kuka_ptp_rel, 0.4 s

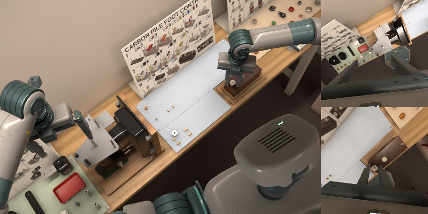R joints 85 39 -88 118 -94 91 -70, 521 -158 78, 0 0 -100, -52 -86 0, 30. L joints 163 74 -123 117 -55 115 -135, 362 451 400, 0 0 -100, 0 -100 0, 128. Torso joints 618. Base. Camera -54 238 1260, 44 -7 -90, -33 -94 -9

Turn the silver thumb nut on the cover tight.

R: PTP_REL {A1 0.61, A2 0.10, A3 -0.51, A4 -0.13, A5 0.52, A6 -0.39, A7 -44.71}
L: PTP_REL {A1 0.04, A2 -0.12, A3 0.04, A4 -0.17, A5 0.08, A6 0.07, A7 -0.05}
SET_torso({t1 -1.3})
